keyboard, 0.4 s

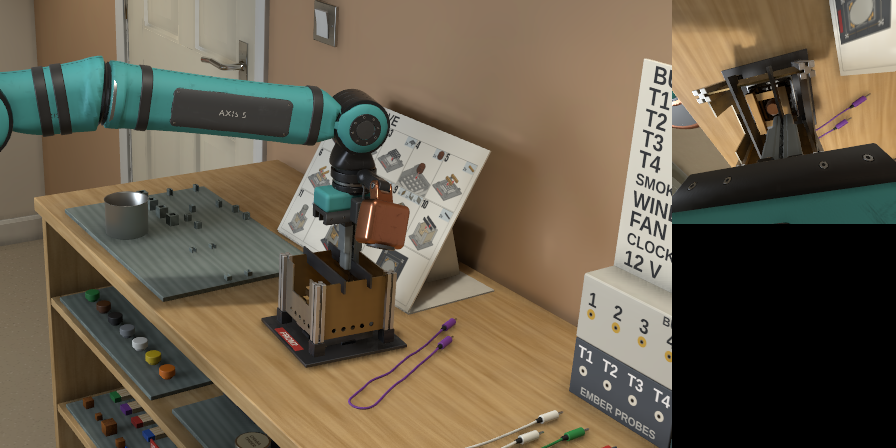R 48 668 1558, 0 100 0, 89 0 45, 2. Base. Camera 795, 2 36 93, 100 -4 0

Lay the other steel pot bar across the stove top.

> r1 x2
